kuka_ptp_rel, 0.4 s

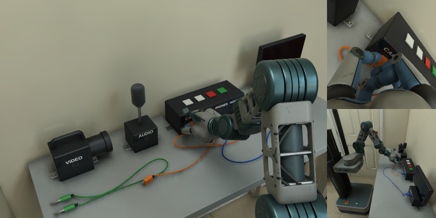R joints -61 81 27 127 -18 -26 69, 650 65 53, 82 0 -57, 2 -100 2, 14, tips 0 -13 154, -18 0 125, 0 20 158, 22 0 95. Torso joints 511. Base. Camera -98 526 785, 72 -34 -60, -44 -90 -2

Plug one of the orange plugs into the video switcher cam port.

PTP_REL {A1 -1.02, A2 2.56, A3 1.34, A4 0.17, A5 -2.95, A6 -2.41, A7 -2.87}
GRIP(0.0)
SET_index({index_x 1.2, index_y 0.0, index_z 3.3})
